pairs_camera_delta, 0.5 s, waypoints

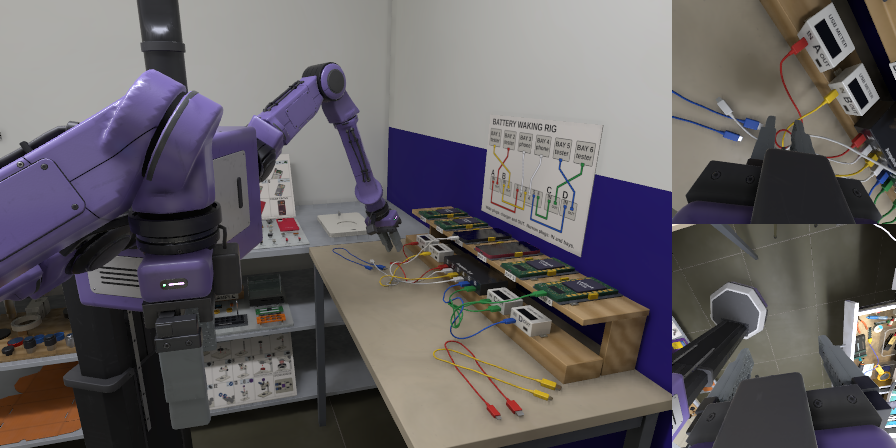R -126 132 390, 1 95 30, 21 29 -93, 94. L 181 70 1357, 41 79 45, 79 -5 -62, 25. Base. Camera 556, -1 -95 -30

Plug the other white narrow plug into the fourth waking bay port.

R: position x=+0 y=+0 z=+0 | L: position x=-45 y=-20 z=+30 rotation rx=+1.2 ry=-38.0 rz=+0.5 | base forward=+0 left=+0 turn_left=+0.0
